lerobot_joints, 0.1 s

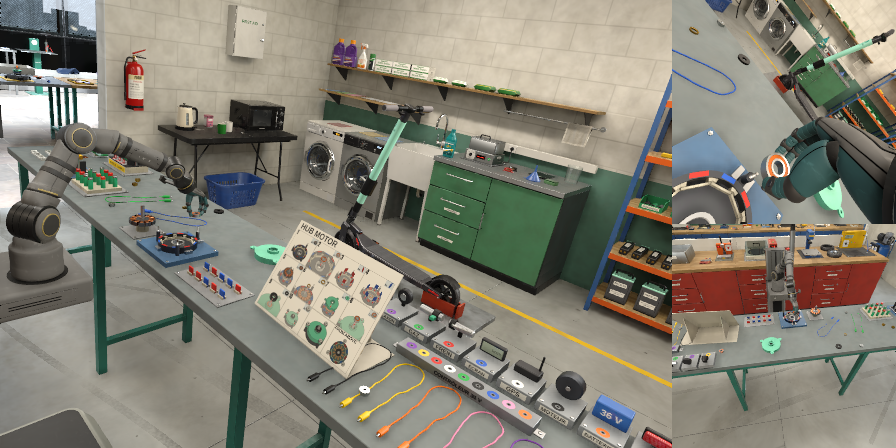R joints -34 30 -36 91 36 29 -26, 601 75 138, 1 0 -100, 99 13 1, 27, tips 13 18 104, 18 58 105, 3 58 105. Torso joints 553. Base. Camera -276 -1400 773, 70 62 -34, 69 -70 15
{"j1.pos": -33.8, "j2.pos": 30.3, "j3.pos": -35.8, "j4.pos": 90.6, "j5.pos": 36.1, "j6.pos": 29.3, "j7.pos": -26.2, "grip.pos": 34, "thumb_x.pos": 12.6, "thumb_y.pos": 18.3, "thumb_z.pos": 104.3, "index_x.pos": 17.9, "index_y.pos": 57.9, "index_z.pos": 105.3, "middle_x.pos": 3.1, "middle_y.pos": 58.1, "middle_z.pos": 105.0, "t1.pos": 552.9, "forward.pos": 0.0, "left.pos": 0.0, "turn_left.pos": 0.0}

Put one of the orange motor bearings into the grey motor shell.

{"j1.pos": -38.5, "j2.pos": 19.3, "j3.pos": -35.1, "j4.pos": 110.4, "j5.pos": 34.8, "j6.pos": 19.1, "j7.pos": -29.8, "grip.pos": 15, "thumb_x.pos": 14.7, "thumb_y.pos": 40.8, "thumb_z.pos": 97.4, "index_x.pos": 17.5, "index_y.pos": 41.9, "index_z.pos": 100.3, "middle_x.pos": 3.6, "middle_y.pos": 51.0, "middle_z.pos": 102.8, "t1.pos": 552.9, "forward.pos": 0.0, "left.pos": 0.0, "turn_left.pos": 0.0}
